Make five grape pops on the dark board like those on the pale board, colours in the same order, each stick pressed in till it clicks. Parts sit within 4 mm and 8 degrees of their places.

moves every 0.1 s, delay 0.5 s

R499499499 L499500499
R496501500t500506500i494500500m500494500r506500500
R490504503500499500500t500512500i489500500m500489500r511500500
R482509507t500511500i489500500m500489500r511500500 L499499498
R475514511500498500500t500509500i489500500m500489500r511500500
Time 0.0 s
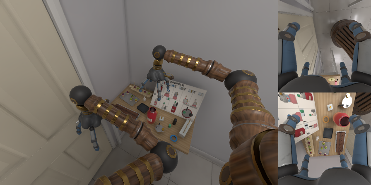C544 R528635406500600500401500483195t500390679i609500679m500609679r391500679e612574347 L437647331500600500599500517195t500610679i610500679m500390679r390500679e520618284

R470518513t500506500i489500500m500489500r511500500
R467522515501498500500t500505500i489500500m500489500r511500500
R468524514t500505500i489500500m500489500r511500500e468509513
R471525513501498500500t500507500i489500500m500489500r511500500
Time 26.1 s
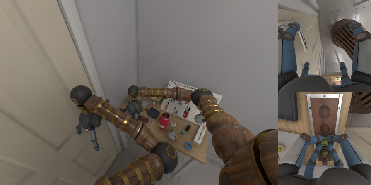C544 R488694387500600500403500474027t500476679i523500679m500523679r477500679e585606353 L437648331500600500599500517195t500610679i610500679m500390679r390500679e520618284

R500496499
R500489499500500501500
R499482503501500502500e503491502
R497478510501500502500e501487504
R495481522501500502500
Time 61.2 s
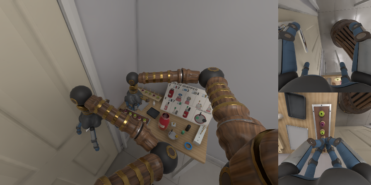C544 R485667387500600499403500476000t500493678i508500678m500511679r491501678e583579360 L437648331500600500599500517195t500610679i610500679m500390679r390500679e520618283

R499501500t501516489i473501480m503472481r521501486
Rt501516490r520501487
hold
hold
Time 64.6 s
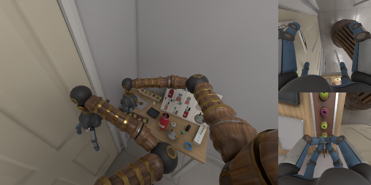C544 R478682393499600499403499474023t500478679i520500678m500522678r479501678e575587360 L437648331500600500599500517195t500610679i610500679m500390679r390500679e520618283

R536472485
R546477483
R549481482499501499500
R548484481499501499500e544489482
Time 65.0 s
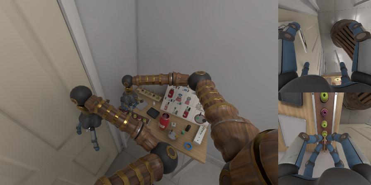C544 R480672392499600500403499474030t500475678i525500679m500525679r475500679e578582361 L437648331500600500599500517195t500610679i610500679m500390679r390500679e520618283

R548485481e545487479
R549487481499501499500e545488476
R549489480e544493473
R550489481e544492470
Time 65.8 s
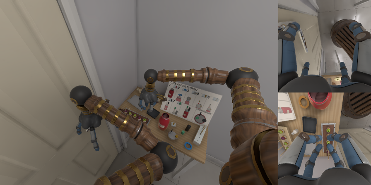C544 R520656377499600500403499477030t500475678i525500679m500525679r475500679e617571344 L437648331500600500599500517195t500610679i610500679m500390679r390500679e520618284

R549499480
R550502481e531498455
R550505481500501499500e528497454
R549508481e526500452
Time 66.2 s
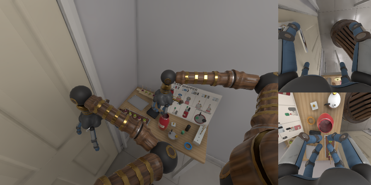C544 R542653369499600500402499478030t500475678i525500679m500525679r475500679e636567327 L437648331500600500599500517195t500610679i610500679m500390679r390500679e519618284

R549510482500501499500e523500452 Le500497499
R548514482e521503451
R547516482500501500500e517504452
R546519482e513507455
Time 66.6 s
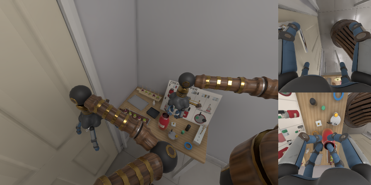C544 R564653360499600500402499479030t500475678i525500679m500525679r475500679e651565305 L437647331500600500599500517195t500610679i610500679m500390679r390500679e519618285

R546519483500501499500e511504457
R544521483
R539520485500501499500
R532517488
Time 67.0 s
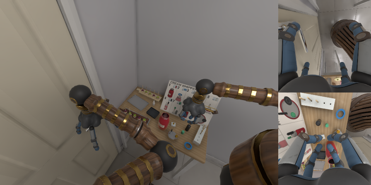C544 R585660353499600500402499480030t500475678i525500679m500525679r475500679e660566283 L436647332500600500599500517195t500610679i610500679m500390679r390500679e519617285

R524515490500501499500
R514511494
R506507496500501499500
hold
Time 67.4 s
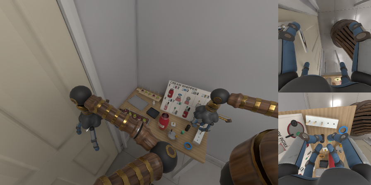C544 R605670346499600500402499482030t500475678i525500679m500525679r475500679e663569265 L436648332500600500599500517195t500610679i610500679m500390679r390500679e519618285

hold
R499499499
hold
hold
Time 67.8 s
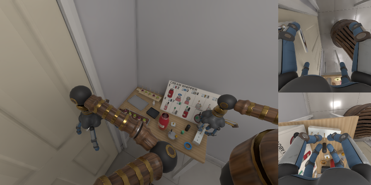C544 R612676343500600500402500483030t500475678i525500679m500525679r475500679e664572259 L436648332500600500599500517195t500610679i610500679m500390679r390500679e519618285

hold
hold
R499499500
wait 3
R499507498t500504500i495500500m500495500r505500500
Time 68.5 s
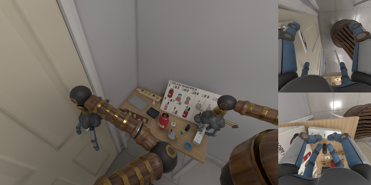C544 R612676343500600500401500483030t500475678i525500679m500525679r475500679e664572259 L436648332500600500599500517195t500610679i610500679m500390679r390500679e519618285

R498516498
R498520499t500504500i494500500r506500500
R499519500501500500500t500504500i494500499m500495500r506500499
R499515499t500504500i494500499m500495500r506500499e499510502
R499510498t500504500i494500500m500495500r506500500e499504504
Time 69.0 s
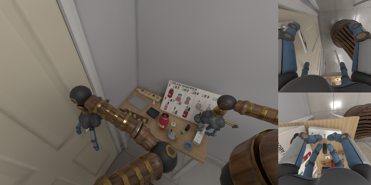C544 R612676343500600500401500483030t500475678i525500679m500525679r475500679e664573259 L436648332500600500599500517195t500610679i610500679m500390679r390500679e519618285

R499504498t500504500i495500500m500495500r505500500e500502501
Rt500504500i495500500m500495500r505500500
Rt500504501i494500500m500495500r506500500
Rt500505500i495500500m500494500r505500500
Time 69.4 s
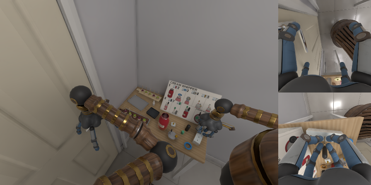C544 R612685343500600500401500483019t500481679i518500679m500519679r482500679e663578260 L436648332500600500599500517195t500610679i610500679m500390679r390500679e519618285

Rt500505500i494500499m500493499r506500499
Rt500507499i496500499m500493499r504500499
Rt500504499i496500498m500495498r504500498
R499493499t500506496i488500493m500488493r512500493
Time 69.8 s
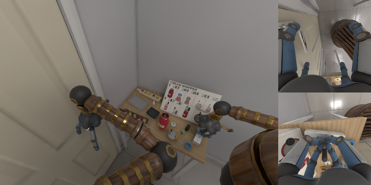C544 R612687343500600500401500483008t500486679i513500679m500514679r488500679e663579260 L436648332500600500599500517195t500610679i610500679m500390679r390500679e519618285

R500485499t500515489i474500483m500474482r526500483
R499474499t500524483i464500472m500464472r536500472
R496467500t500524482i463500471m500464471r537501471
R484465509500499500500t500524483
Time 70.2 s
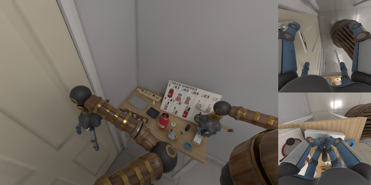C544 R612687343500600500401500483001t500490680i511500681m500511681r489500681e663578260 L436648332500600500599500517195t500610679i610500679m500390679r390500679e519618285

R470467519
R460474525499499500500t500523484m501465472e494492546
R456481528e491496552
R455485529500499500500e488500553
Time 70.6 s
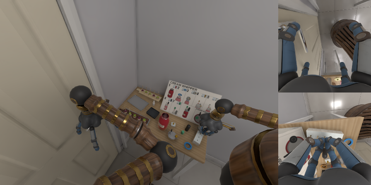C544 R612679343500600501401500483000t500490679i509501679m499508679r491500679e663572259 L436648332500600500599500517195t500610679i610500679m500390679r390500679e519618285

R454487527e484502553
R453488526e482502551
R452489526500499501500e478502552
R451489525e475502550
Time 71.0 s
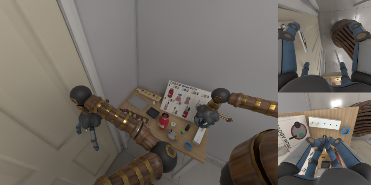C544 R599666353500600500402500482000t500491678i509501679m499508679r491500679e661568278 L436648332500600500599500517195t500610679i610500679m500390679r390500679e519618285

R451491524501499500500e473503548
R450493522501499500500e470503546
R449494520e468505544
R448496518501499500500e466504542
